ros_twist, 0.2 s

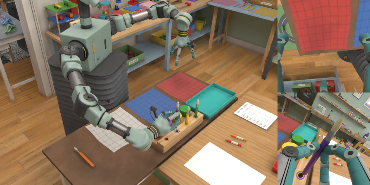R 647 -275 182, 39 92 0, 92 -39 0, 7, tips 0 -17 146, 5 6 144, -6 6 143. L 518 231 204, 0 0 -100, 0 -100 0, 142, tips 0 82 147, 71 -41 147, -71 -41 147. Base. Camera 870 -1228 1009, -32 74 -59, 92 39 -1

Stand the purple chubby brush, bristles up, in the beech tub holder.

right_twist: {linear: {x: 0.013, y: 0.041, z: -0.041}, angular: {x: 0.00, y: 0.00, z: 0.00}}
right_gripper: {position: 0.000}
right_thumb: {thumb_x: 0.000, thumb_y: 0.000, thumb_z: 0.000}
right_index: {index_x: 0.000, index_y: 0.000, index_z: 0.000}
right_middle: {middle_x: 0.000, middle_y: 0.000, middle_z: 0.000}
left_twist: {linear: {x: 0.000, y: 0.000, z: 0.000}, angular: {x: 0.00, y: 0.00, z: 0.00}}
left_gripper: {position: 0.142}
left_thumb: {thumb_x: 0.000, thumb_y: 0.000, thumb_z: 0.000}
left_index: {index_x: 0.000, index_y: 0.000, index_z: 0.000}
left_middle: {middle_x: 0.000, middle_y: 0.000, middle_z: 0.000}
cmd_vel: {linear: {x: 0.000, y: 0.000}, angular: {z: 0.00}}
